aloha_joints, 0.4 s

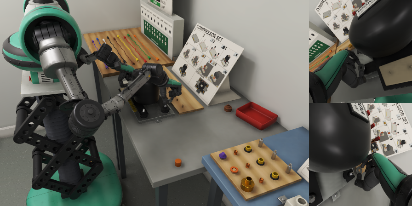R joints 12 53 -20 120 42 -62 -2, 466 -237 859, 12 -17 -98, 81 58 0, 10, tips 18 29 106, 17 65 108, 6 44 67, -10 41 60, -22 40 54. L joints 23 14 -64 123 -14 -107 69, 339 -21 852, 0 0 -100, -99 -17 0, 11, tips 17 -29 106, 18 -65 107, 7 -45 64, -10 -42 57, -22 -41 52. Torso joints 277. Base. Camera 53 -1113 1485, 30 78 -55, 93 -36 -1
[0.405, 0.247, -1.116, 2.152, -0.244, -1.876, 1.202, 0.12, 0.017, -0.029, 0.106, 0.018, -0.065, 0.107, 0.007, -0.045, 0.064, -0.010, -0.042, 0.057, -0.022, -0.041, 0.052, 0.218, 0.925, -0.355, 2.093, 0.725, -1.088, -0.030, 0.11, 0.018, 0.029, 0.106, 0.017, 0.065, 0.108, 0.006, 0.044, 0.067, -0.010, 0.041, 0.060, -0.022, 0.040, 0.054, 0.277, 0.000, 0.000, 0.000]

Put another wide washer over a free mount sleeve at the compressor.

[0.396, 0.264, -1.110, 2.141, -0.241, -1.846, 1.206, 0.00, 0.017, -0.032, 0.105, 0.018, -0.062, 0.106, 0.007, -0.045, 0.064, -0.011, -0.042, 0.057, -0.021, -0.040, 0.053, 0.122, 0.972, -0.318, 2.160, 0.706, -1.055, 0.011, 0.00, 0.018, 0.032, 0.105, 0.018, 0.061, 0.107, 0.006, 0.044, 0.067, -0.010, 0.042, 0.059, -0.021, 0.041, 0.054, 0.277, 0.000, 0.000, 0.000]
